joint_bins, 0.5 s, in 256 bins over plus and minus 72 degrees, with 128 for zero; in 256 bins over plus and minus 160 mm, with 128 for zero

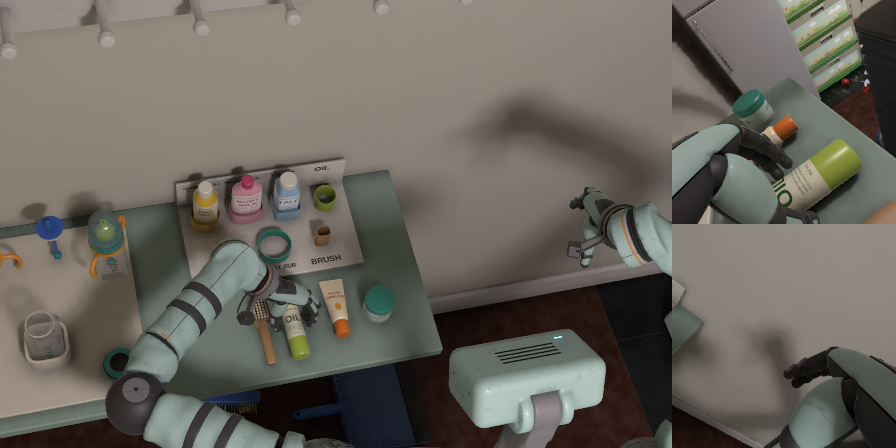R joints 144 73 -77 110 -118 115 -149, 464 -134 361, 0 0 -100, 100 0 0, 81, tips 13 -10 103, 18 89 104, 3 90 105. L joints 49 86 -39 107 146 -78 -25, 443 280 17, -25 -7 -97, -27 96 0, 43, tips 13 -12 105, 18 -68 106, 3 -66 105. Torso joints 137. Base. Camera -267 387 1682, 48 -10 -87, 0 -99 11

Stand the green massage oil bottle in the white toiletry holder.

128 128 128 128 128 128 128 255 128 128 128 128 128 128 128 128 128 127 127 128 128 127 129 128 108 127 130 129 128 129 129 128 129 129 128 128 128 128
